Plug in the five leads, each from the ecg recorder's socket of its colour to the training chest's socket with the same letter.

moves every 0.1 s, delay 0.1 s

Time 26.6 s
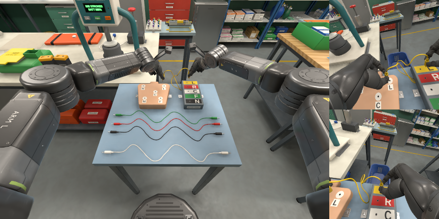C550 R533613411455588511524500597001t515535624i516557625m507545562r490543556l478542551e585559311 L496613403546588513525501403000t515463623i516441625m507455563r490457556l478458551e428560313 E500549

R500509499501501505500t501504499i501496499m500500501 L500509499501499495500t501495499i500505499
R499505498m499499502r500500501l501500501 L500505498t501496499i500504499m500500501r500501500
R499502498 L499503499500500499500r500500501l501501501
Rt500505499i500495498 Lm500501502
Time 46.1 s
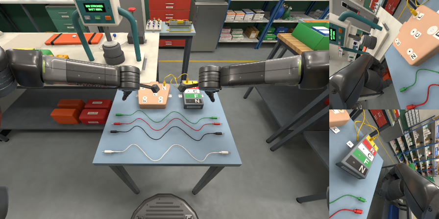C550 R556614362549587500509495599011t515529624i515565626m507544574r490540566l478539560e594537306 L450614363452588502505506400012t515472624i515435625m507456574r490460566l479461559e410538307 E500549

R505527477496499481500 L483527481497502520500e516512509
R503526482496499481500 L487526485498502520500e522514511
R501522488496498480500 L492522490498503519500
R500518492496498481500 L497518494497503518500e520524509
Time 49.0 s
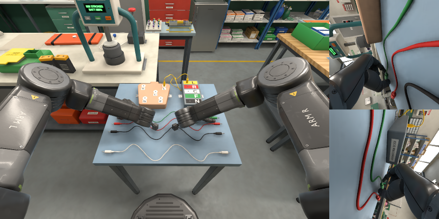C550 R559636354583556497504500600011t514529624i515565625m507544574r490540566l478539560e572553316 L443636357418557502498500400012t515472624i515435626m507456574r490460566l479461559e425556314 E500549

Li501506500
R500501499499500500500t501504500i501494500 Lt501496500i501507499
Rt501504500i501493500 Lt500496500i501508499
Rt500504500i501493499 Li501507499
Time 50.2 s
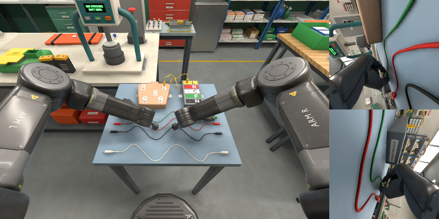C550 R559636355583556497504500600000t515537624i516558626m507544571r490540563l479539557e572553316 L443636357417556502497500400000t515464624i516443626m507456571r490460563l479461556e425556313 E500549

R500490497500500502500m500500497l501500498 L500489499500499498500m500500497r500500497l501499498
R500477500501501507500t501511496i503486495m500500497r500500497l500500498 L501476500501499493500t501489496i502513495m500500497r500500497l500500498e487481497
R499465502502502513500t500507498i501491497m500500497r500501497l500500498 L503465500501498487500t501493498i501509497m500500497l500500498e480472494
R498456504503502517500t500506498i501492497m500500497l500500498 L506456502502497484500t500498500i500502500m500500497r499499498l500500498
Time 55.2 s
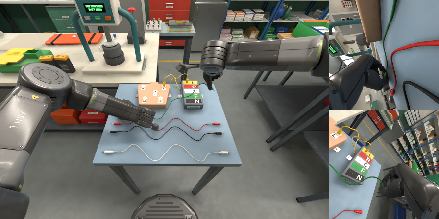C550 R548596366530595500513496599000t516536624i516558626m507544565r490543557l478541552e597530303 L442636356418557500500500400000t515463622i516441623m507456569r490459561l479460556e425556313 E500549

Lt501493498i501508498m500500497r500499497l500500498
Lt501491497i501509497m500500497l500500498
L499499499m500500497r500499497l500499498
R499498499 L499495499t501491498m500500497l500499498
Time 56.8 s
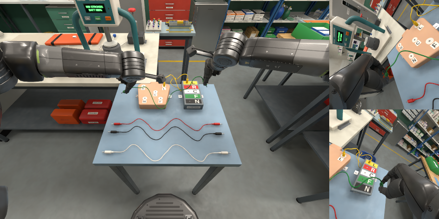C550 R542593373493600504518497598000t516536624i516558626m507544565r490543557l478541552e605536299 L461597365466594502511506401001t515464623i516441625m507455565r490458558l479458552e410535306 E500549

R492499509502501511500 L528489512502497481500
R492501510502501511500 L529496512503497481500
R493504510502502511500 L529503513503498481500
R493509509502502511500 L528509513503498480500t501496499i501505499l500501500e503517504
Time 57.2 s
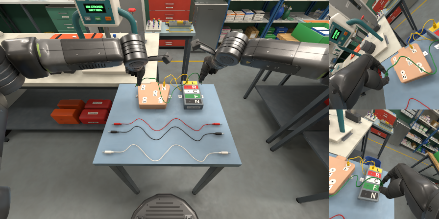C550 R539593377479598506520498598000t516536624i516558626m507544565r490543557l478541552e606538299 L473594370490599504516505401001t515464623i516441625m507455565r490458558l478458552e411538307 E500549

R493515508502501512500 L526514512503497480500e502518504
R493520508502501512500 L523520509503497481500t501494499i501506498m500500499r500500499
R494524507502502511500 L519524508503497481500t501493498i501507497r500499498l500499499
R496527504502502511500 L514527506503498481500t500494498i500506498m500500498
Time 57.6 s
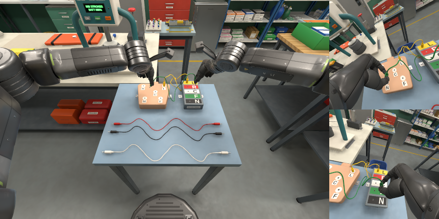C550 R535599381463592509522500597000t516536624i516558626m507544565r490543557l478541552e607545299 L486600376518598508521504402001t515464623i516441625m507455565r490458558l478459552e412546309 E500549

R498527503502502511500 L510527505503498480500t500496499i500504499m500500499
R499524502502501511500 L506524503503497481500t501494499i501505499
R499520500502501510500 L503521501502497482500t501493498i501507498
R500515499502501507500 L500516499502499488500t501494498i501506498e492518494
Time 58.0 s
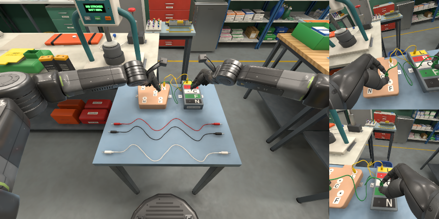C550 R533612383447584511524502597000t516536624i516558626m507544565r490543557l478541552e609556298 L492612378547587513526501403000t515464624i516441625m507455564r490457556l478458551e408562306 E500549

R500512499501501504500 L499512498501499494500t500497499i500504499
R500507499 L499507498m500500501r500501501
R499504499 L500504499l501501501
Lt501495499i501505499
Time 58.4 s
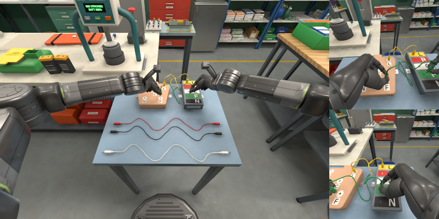C550 R533616383443581513525502597000t516536624i516558626m507544565r490543557l478541552e609559297 L492617378554583515527500404001t515464624i516441625m507455564r490457557l478458551e407565305 E500549

hold
hold
hold
hold
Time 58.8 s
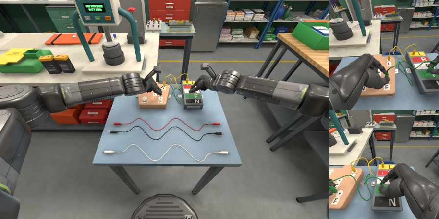C550 R533617383443581513525502597000t516536624i516558626m507544565r490543557l478541552e609559298 L493617379553583515527500404000t515464624i516441625m507455564r490458558l478459552e407565305 E500549

hold
hold
R499498499
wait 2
R499499499 L499499499501500499500
R498501499501500498500 L498501499502500496500
R497502499501500497500 L497503498504500494500
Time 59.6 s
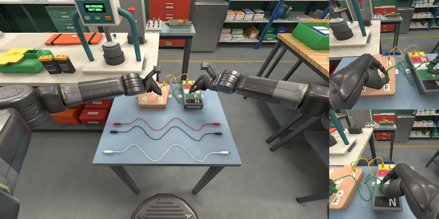C550 R533617383443581513525502597000t516536624i516558626m507544565r490543557l478541552e609559298 L492617379554582516527501404000t515464624i516441625m507455564r490458558l478459552e407565305 E500549

R497503499 L498504498503500495500i500506498m500500501
R498503499501500499500 L499503498502500497500
R500504499 L499503499
R500504498 L500504499
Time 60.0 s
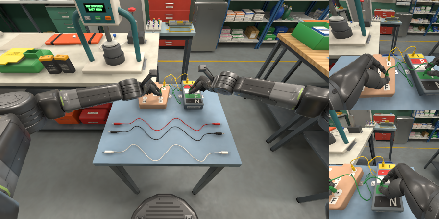C550 R533619383445582514525500597000t516536624i516558626m507544565r490543557l478541552e608561298 L492619378559578519527503404000t515464624i516441625m507456565r490458558l478459552e405570303 E500549

R500504498 L500504499
R499502499 L500503499
R499501499
hold
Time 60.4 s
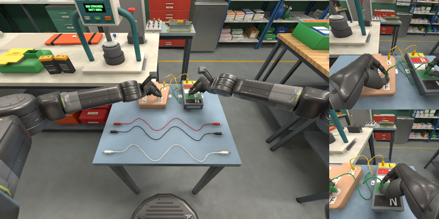C550 R532620383445582514525500597000t516536624i516558626m507544565r490543557l478541552e608562298 L492620379559578519527503404000t515464624i516441625m507456565r490458558l478459552e405571303 E500549

Rt500509497
Rt500510496i501491497m500501499
Rt500513495i502488496l500501500 Lt500493498i501507498
R500501499t501519492i503480492 L500500499t500489497i502511497m499500499
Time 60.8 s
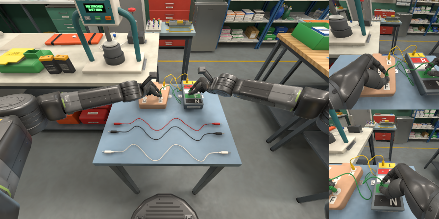C550 R532620383445582514525500597000t516536624i516558626m507545565r490543557l478541552e608562298 L492620379559578519527503404000t515464624i516441625m507456565r490458558l478459552e405571303 E500549

R500502499t502525490i505474489m500500499r500500499 L499502499t500489496i502511496r500499499l500499499
R500503499t502526489i505473488l501500499 L499504499t500489496m500500498
R500505499m500500499 L499505499t501486495i502514495
R500506498l500500499 L499505499t501483494i502516494r500500499
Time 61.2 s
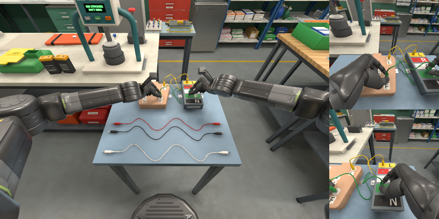C550 R533621383445582515525500597000t516538624i516558626m507545564r490542557l478542552e608562299 L492621379559578519527503404000t515463624i516442625m506455564r490457557l478458551e405571303 E500549

R500505498i505473487m500500499 L499504499t501481493i503519493
Lt502479492i504521491
R500503499 L500502499t502476490i505523489
R499501499499500499500 L500501500t502475489i505524488m500499500
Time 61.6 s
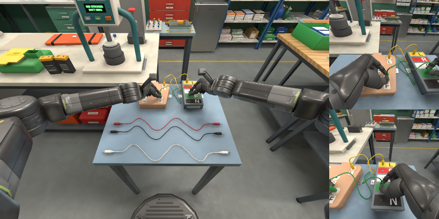C550 R533622384445582515525500597000t515537624i516557626m507545563r490542556l478542551e608563299 L492622379559578519527503404000t516463624i516443625m507456563r490457556l478458551e405572303 E500549

R499499499 L501499500
hold
L500499499
hold
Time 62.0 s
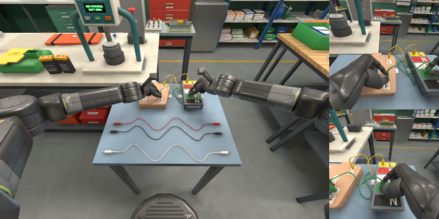C550 R533621383445583514525500597000t515537624i516557626m507545563r490542556l478542551e607562299 L492622379559578519527503404000t515463624i516443625m507455563r490457556l478458551e405572303 E500549

hold
Rt501513495i502486495 Lt501487495i502512495
R499499499t501500500i500499500 Lt501500500i500501500
Rt500499500i500501500 Lt500501500i500499500
Rt500499500i500501500 Lt500502500i500499500
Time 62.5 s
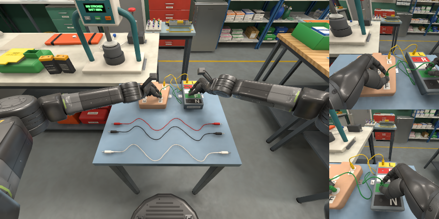C550 R532621383446583514525500597001t515536624i516559626m507545563r490542556l478542551e607562299 L492622379559578519527503404001t516464624i516442625m507455563r490457556l478458551e405572303 E500549

Rt500499500i500502500 Lt500502500i500499500
Rt500498500i500502500 Lt500502500i500498500
Rt500494500i499505499m500499504r500499502l501499503 Lt500502500i500497500
Ri499504499r500498506l500499503 Lt500502500i500498500r500500501
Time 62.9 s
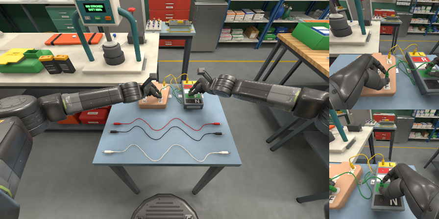C550 R532622383446583514525500597004t515534624i516561626m507545563r490542556l478541551e607562298 L492622379559578519527503404004t515466624i516440625m507455563r490457556l478458551e405572303 E500549

Rt500497500i500502499m499499508l501498506 Lt500503500m500500502r500502504l500500503
Lm500503505r500501503l501502505
R499497500m500501504r500500502l500500503 L500497499i499499500m499502508r500502506l500501503
R499496501m500500502r500500502l500500502 L501495500m499501504r500501505l501502504
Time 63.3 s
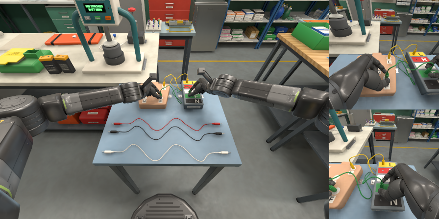C550 R532622383446583514525500597009t515530624i516564625m506543571r490540562l479539557e607562298 L492622379559578519527503404007t515469624i516438625m507457566r490459560l478459555e405572303 E500549

R499496501m500500502r500500502 L502495500m500500502r500501505
Rm500500502r500500502 Lm500500502r500500502l501501503
Rm500500502r500500502l501500501 Lm500501503r500500502
L499498499m500500502l500500502
Lm500500502l500500501
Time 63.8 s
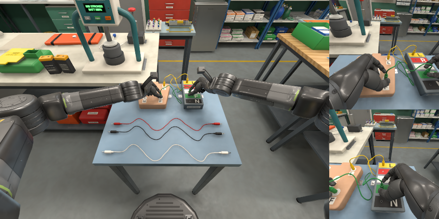C550 R532621384446583514525500597009t515530624i516564625m506543574r490540566l479539559e607562299 L493621379559578519527503404007t515469624i515437625m506458572r490460566l479461559e405571303 E500549

hold
Rt500502500i500499500 Lt500498500i500502500m500499502
R499499498t500504500i500496500 Lt500496500i501504500
L499500499
Rt500503500i500496500 Lt500496500i501504500
Rt500503500i500496500 Lt500497500i500504500
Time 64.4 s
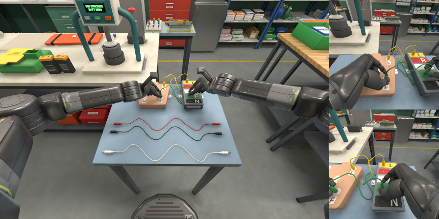C550 R532621383446583514525500597004t515533624i516560625m506543574r490540566l479539559e607562299 L492621379559578519527503404003t515466624i516440625m506457574r490460566l479461559e405571303 E500549

R500500499t500503500i500496500 L499501499t500501500i500502500
R501502498t500499500i500499500 L499503498t501488496i502512496m500500499r500500499l500500499
R501505498t501513496i502487495m500500499r500500499l500500499 L499506498t502474489i504524488m500500497r500500497l501500497e501500500
R501508497t503526489i505475488m500500497r500500497l500500497 L499508497t504465482i506533481
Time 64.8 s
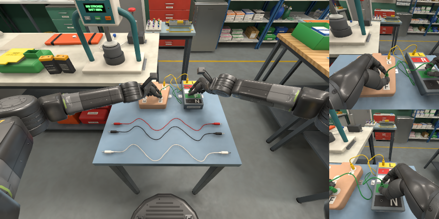C550 R532622383446583514525500597001t515535624i516558625m506543574r490540566l479539559e607562299 L492622379559578519527503404000t516464624i517443625m507457573r490460565l479461558e405572303 E500549

R501510497t504535482i507467481 L498510497m500500497r500500497l501499497
R501512497m500500497r500500497 L498512498t504466483m500500497r500500497l501499498
R500512498m500500497r500500497l501501498 L499512498m500500497l500500498
R500511498m500500497l501501498 L499511498t503467483i506532481m500500497r500500497l500500498
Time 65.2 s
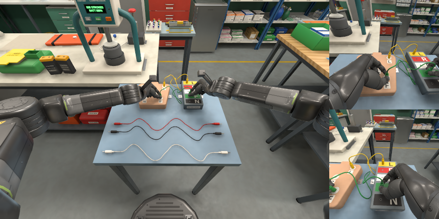C550 R533623384445582515525499597000t517537623i516557625m506544571r490540562l479539556e607564299 L492624379560578520527504404000t517463623i517443625m507456569r490460562l479460555e405573303 E500549

R500509498m500500497r500500497l500501498
R500506498 L499507498m500500497r500499497l500499498
R500502499m500500497r500500497l500500498 L500504499
R499498499 L501499499
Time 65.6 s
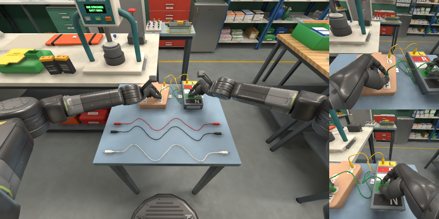C550 R533624384445582515525499597000t517537623i516557625m507544567r491540559l479541554e607564299 L492624379560578520527503404000t517463623i516444625m507456566r490460559l479460553e405573303 E500549

R498496500i507467481m500500497r499501498l500501498 L501497500m500499497r500499498l500499498
R498495500 L501496500
R499494499t502526488i505473487m500501497r500501499l500501498 L501496499
R499495499t502522491i504478490r500501499 Lr499499499
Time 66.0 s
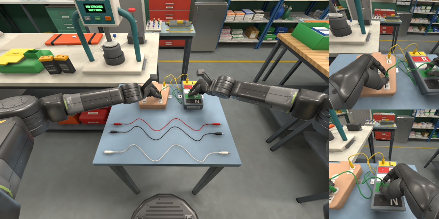C550 R532623383446583514525501597000t515537623i516557625m507544564r490541557l478541552e607563299 L492623379559579519527502404000t515463623i516444625m507455563r490459556l478459551e405572303 E500549

Rt502514495i503485494r500501499e499494502
Rr500501499
Rr500501499
hold
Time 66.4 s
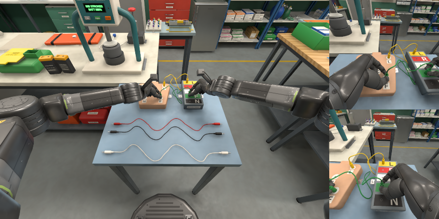C550 R532623383446583514525501597000t515536624i517557625m507545562r490542556l478542551e607562299 L492623379559578519527502404000t515463623i516444625m507455563r490458556l478458551e406572303 E500549

hold
R499495499 L500496499
R499494499 L500494499
Rt503516494i502484493
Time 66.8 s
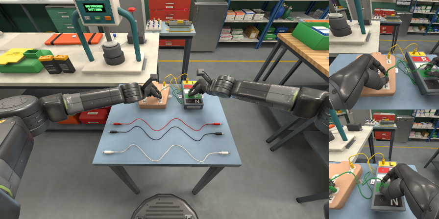C550 R532623383446583514525501597000t514536624i517557625m507545562r490543556l478542550e607561299 L493623378559579518527502404000t514463623i516444625m507455563r490458556l478458551e406572302 E500549

R500494499t505520492i503480491
Rt506523490i504477489
Rt507527488i504474486
Rt508530485i504470483
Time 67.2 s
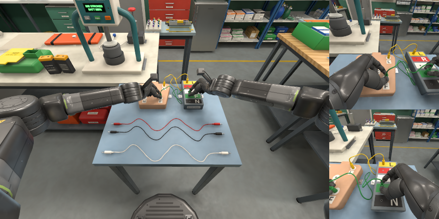C550 R532622383446583514525500597000t512536623i516557625m507545562r490543556l478542550e607561298 L493623378559579518527502404000t513463623i516443625m507455563r490458556l478458551e406572302 E500549

Rt509534483i507468482
Rt509535482i507467481 L499496499
R500497498t510535482 Lt508467483r500499500
hold
hold
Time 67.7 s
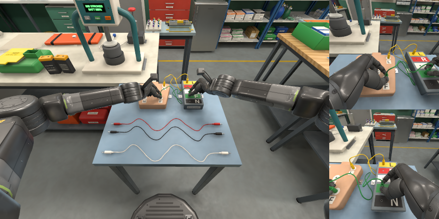C550 R532622383446583514525500597000t513537623i516556625m507545562r490543556l478542550e607561298 L493622378559578519527502404000t514463623i516444625m507455563r490458556l478458551e406572302 E500549

hold
hold
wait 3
Rt511535481
R500498498
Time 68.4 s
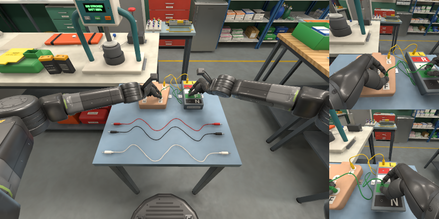C550 R532622383446583514525500597000t513537623i516556625m507545562r490543556l478542550e607561298 L493622378559578519527502404000t514463623i516444625m507455563r490457556l478458551e406572302 E500549

hold
hold
R501499497
R501501496
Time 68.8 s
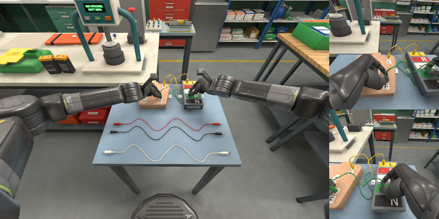C550 R532622383445583514525500597000t514537623i516557625m507545562r490543556l478542550e607561298 L493622378559578519527502404000t514463623i516444625m507455563r490457556l478458551e406572302 E500549

R501504496
R501507496
R501510496
R501512496
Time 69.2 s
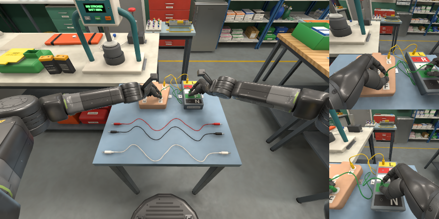C550 R532623383445582515525499597000t516537623i517557625m507545562r490543556l478542550e607563298 L493622379559578519527502404000t514463623i516444625m507455563r490457556l478458551e406572303 E500549

R501512496
R500511496
hold
R500509496
R499505497
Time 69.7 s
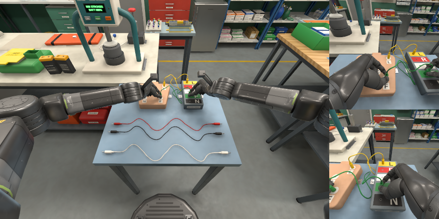C550 R533624383445582515525499597000t518537623i517557625m507545562r490543556l478542550e607563299 L493622379559578519527502404000t514463623i516444625m507455563r490457556l478458551e406572303 E500549

R498500498
R498497498
R498496498
R498496499
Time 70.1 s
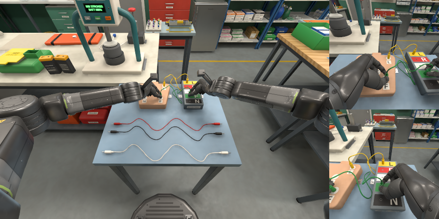C550 R533623383446583514525500597000t516537623i516557625m507545562r490543556l478542550e607562298 L493622379559578519527502404000t514463623i516444625m507455563r490457556l478458551e406572303 E500549

hold
hold
Rt506527488i505474487 Lt506474488i505525488
Rt502509497i501491497 Lt502491497i501509497
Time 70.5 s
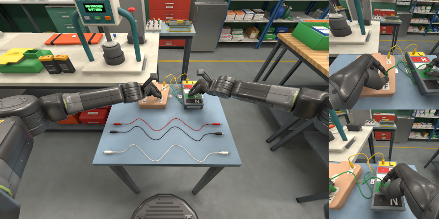C550 R532623383446583514525500597000t516537623i516557625m507545562r490543556l478542550e607562298 L493622379559578519527502404000t514463623i516443625m507455563r490457556l478458551e405572302 E500549

Rt500499500i500501500 Lt500501500i500499500
R499497498t500499500i500501500 Lt500501500
Rt501499500i500501500 Lt501501500i500499500
Rt501498500i500501500 Lt501501500i500498500
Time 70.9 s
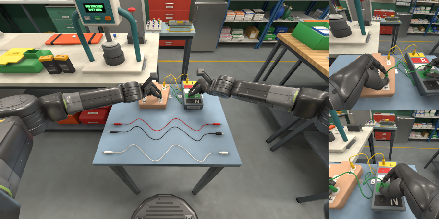C550 R532622383445583514525500597003t515535624i516560626m507545562r490543556l478542550e607562299 L493621379559578519527503404003t514466624i516441625m507455563r490457556l478458551e405571303 E500549

Rt501494500i500505500m500500502r500499502l500499501 Lt501506500i499495500m500500502r500501501l500501501
Rt500494500i500506499r500497503l500499503 Lt501507500i499494500r500502504
Ri499505500m500500505r500498506l500498506 Lt501505500m500501507r500501504l501502505
Rt499498500i499501500m500499508r500499504 Li500498500m500501504r500501507l501501504
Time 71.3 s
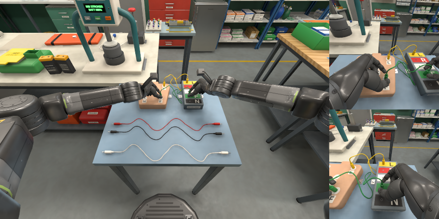C550 R532622383445583514525500597011t516529624i516565625m507545565r490540559l478540554e607562299 L493622379559578519527503404012t515472624i515435625m507456566r490459559l478460553e406571303 E500549

R500498499r500500503l500499502 L499499498m500502505
R502493498i500499500m499501504r500501504l501500502 L496494498t500500501m500501504r500501505l500500502
R505486497m499500502 L493487497r500500502
R510476494500499497500m500500502 L487476493500501504500r500500502l500500502e488479498
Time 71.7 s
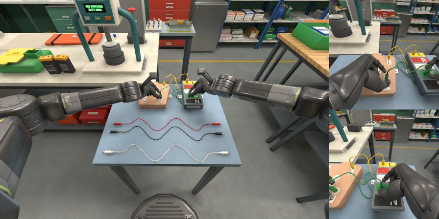C550 R533621383446583514525500597012t515528624i515565625m506544571r490540563l479539557e607561298 L492620379559578519527502404011t515472624i515435625m507458571r490460565l478461556e405571303 E500549

R513468489499499493500m500500502r500500502l500500502 L483469488499501508500t500499500m499499502e486470498
R514466482498499488500m500500502 L480467483498501512500l500500502
R511470475497498484500 L481472477497502516500
R509476470497497482500 L481477471497502519500l501500501
